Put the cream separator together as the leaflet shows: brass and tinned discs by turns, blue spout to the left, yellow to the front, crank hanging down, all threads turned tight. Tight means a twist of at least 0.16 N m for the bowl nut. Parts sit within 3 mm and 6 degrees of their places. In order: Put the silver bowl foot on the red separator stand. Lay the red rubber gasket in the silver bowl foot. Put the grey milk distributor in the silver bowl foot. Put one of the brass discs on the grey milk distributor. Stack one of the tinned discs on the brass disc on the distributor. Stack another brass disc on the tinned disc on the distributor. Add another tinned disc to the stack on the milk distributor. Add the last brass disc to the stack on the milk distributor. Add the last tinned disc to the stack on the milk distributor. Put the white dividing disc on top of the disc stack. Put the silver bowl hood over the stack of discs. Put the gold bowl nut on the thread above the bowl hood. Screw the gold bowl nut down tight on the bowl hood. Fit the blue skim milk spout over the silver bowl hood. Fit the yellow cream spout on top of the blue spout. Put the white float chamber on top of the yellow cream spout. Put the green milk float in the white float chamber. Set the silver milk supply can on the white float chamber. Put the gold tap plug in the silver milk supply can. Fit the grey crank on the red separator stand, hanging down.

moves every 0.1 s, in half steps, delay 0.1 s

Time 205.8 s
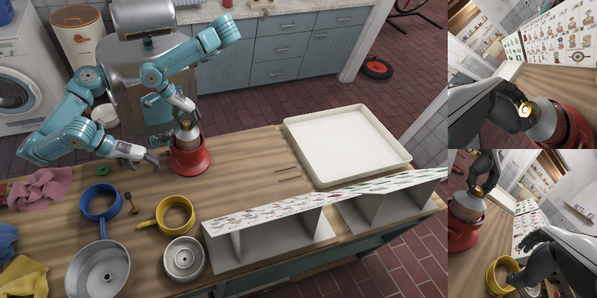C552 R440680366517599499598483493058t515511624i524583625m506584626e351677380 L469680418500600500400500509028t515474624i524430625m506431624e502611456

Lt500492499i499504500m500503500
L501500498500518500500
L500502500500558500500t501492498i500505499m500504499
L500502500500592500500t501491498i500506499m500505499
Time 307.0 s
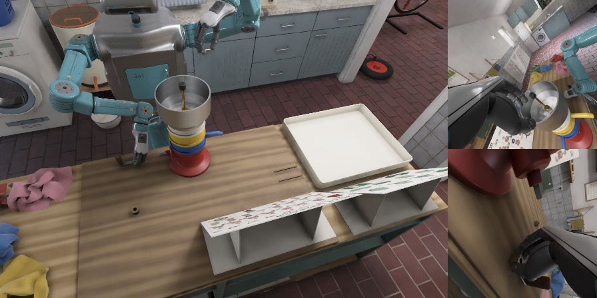C552 R412735413455588485531500405017t515530624i524562625m506562625e360662430 L489615439489598486561518577037t515479624i524427625m507427625e527623509

R500472500t501514496m500493497
R500470500t501513496i498493498e496476500
R500478500t501513496i499494498m500494497
R500488500t501512496
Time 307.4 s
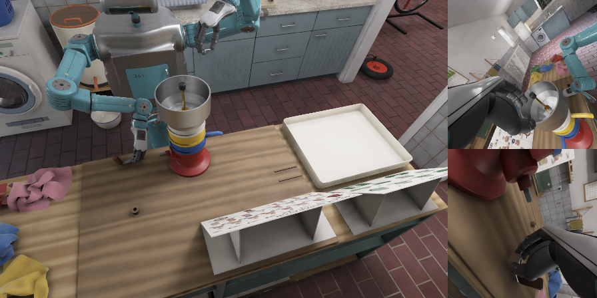C552 R412729413455588485531500405017t515530624i524562626m507562626e359659429 L489615439489598486561518577037t515479624i524427625m507427625e527623509

Rt501513496
Rt501515496i499493498m499493497
Rt502518494i498492497m499491496
R500498500t502519494
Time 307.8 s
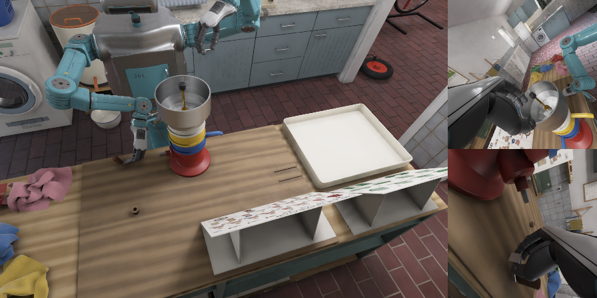C552 R412729413455588485531500405017t515530624i525561626m507562625e359658429 L489615439489598486561518577037t515479624i524427625m507427625e527623509

R500488500503500495500
R499478497504500486500t502520493i498491497
R497470497507502479500t502521493i499490497m499490496
R497466497509502471500
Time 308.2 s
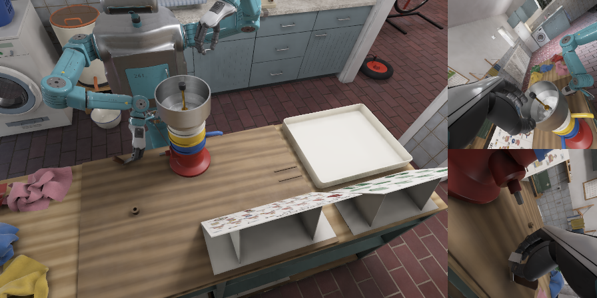C552 R412726413461591487531500405017t515530624i524561625m507562625e356657429 L489615439489598486561518577037t515479624i524427625m507427625e527623509

R499466493511502467500t502521493
R498466490510502465500
R501466487510500465500t502518494e436494510
R505468485510500463500e441496513
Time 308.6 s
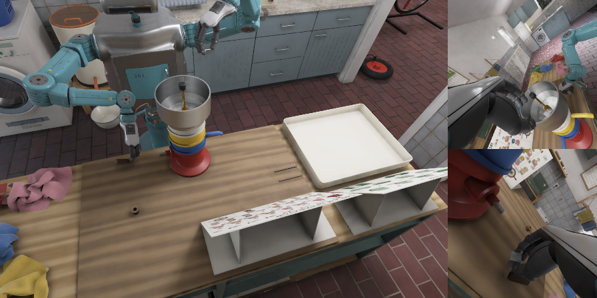C552 R412719412484599495529500404015t514532624i525562626m506561625e343655430 L489615439489598486561518577037t515479624i524427625m507427625e527623509

R508474482512502464500t503516495i497490497m500492496
R511478481512502464500t504515495i497491497
R515484481510500465500
R518488480510500465500t503515496m499493497
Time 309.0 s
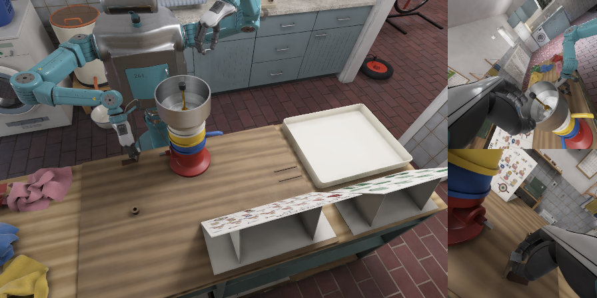C552 R416714409510599503529500404015t514531624i524562626m506561625e331656433 L489615439489598486561518577037t515479624i524427625m507427625e527623509

R522496481510502463500
R525502485510502463500
R526510488510502465500
R524514491510502465500e482532510
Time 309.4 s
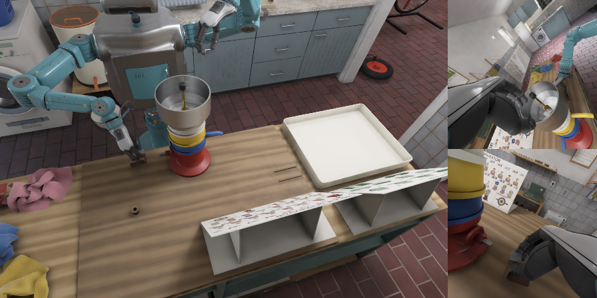C552 R421713405535593510528500404015t514531624i524562626m506561625e325662435 L489615439489598486561518577037t515479624i524427625m507427625e527623509

R524516496509502462500t503514495i499491497m500494497e484536510
R524518500509502462500t503514496e484538510
R523516502509500467500
R522512504509500471500
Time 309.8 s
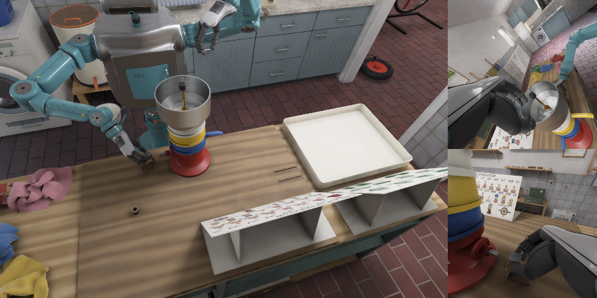C552 R428716405558580515527499404015t514531624i524562626m506561625e322669437 L489615439489598486561518577037t515479624i524427625m507427625e527623509

R525506507505500480500
R527502508
R520500505
R508500502501502498500
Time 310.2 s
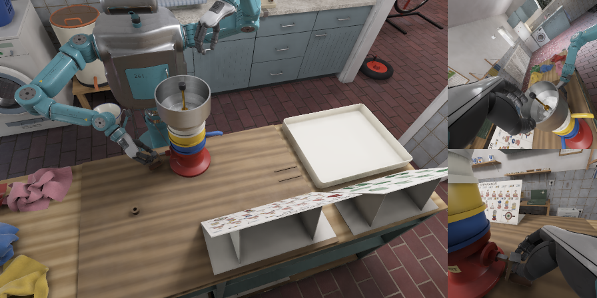C552 R433717406567572518527499404016t515531624i524562626m506561625e323675437 L489615439489598486561518577037t515479624i524427625m507427625e527623509

Rt503515495
hold
hold
hold
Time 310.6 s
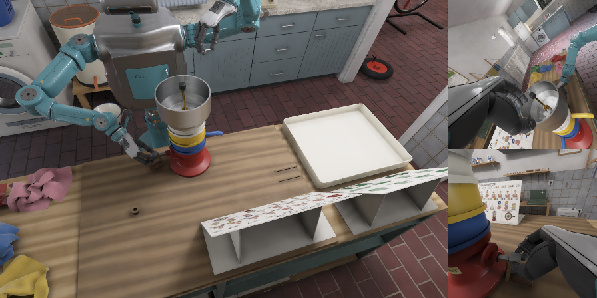C552 R433717406567572518526499403016t515531624i524562626m506561625e323676437 L489615439489598486561518577037t515479624i524427625m507427625e527623509

R501500503497502505500t504517495i498490497m500493498
R503500503495508511500m500493497
R503500503492512516500
R502500505491514520500i498489496
